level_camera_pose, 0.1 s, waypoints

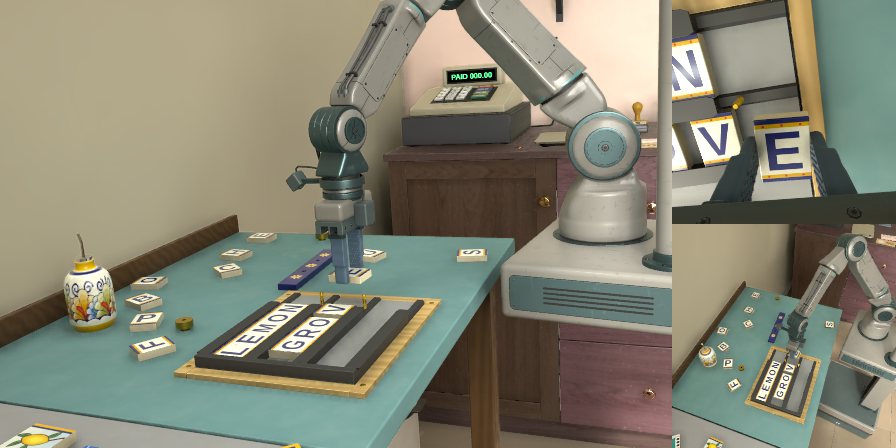R -6 337 1130, 0 100 0, 46 0 89, 41. Base. Camera 398, -2 22 97, 100 8 0
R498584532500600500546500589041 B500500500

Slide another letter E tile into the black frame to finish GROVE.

R498586531499600500540500592031
